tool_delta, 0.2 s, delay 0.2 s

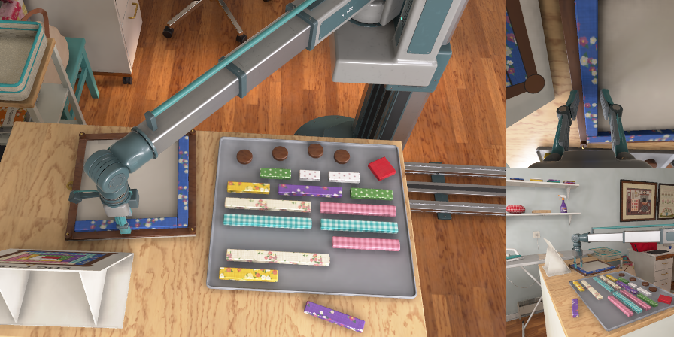R -279 1181 595, 0 100 0, -6 0 100, 37. Camera 1220, 2 84 54, 100 -3 0

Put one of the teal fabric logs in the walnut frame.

R416499474500500502500
